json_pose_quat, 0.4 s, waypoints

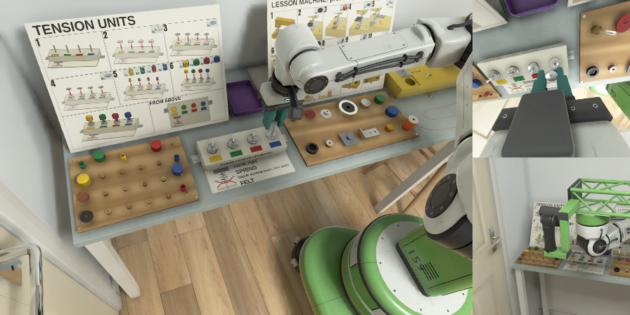R 405 -403 86, 0 0 -100, -100 -3 0, 24. Base. Camera 722 42 704, -26 -49 -83, -95 30 12
{"arm": {"position": [0.405, -0.403, 0.086], "rotation": [0.002, -0.716, 0.698, -0.001], "gripper": 0.024}, "base": [0.000, 0.000, 0.000]}

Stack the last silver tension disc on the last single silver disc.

{"arm": {"position": [0.395, -0.404, 0.077], "rotation": [0.002, -0.722, 0.691, -0.001], "gripper": 0.019}}
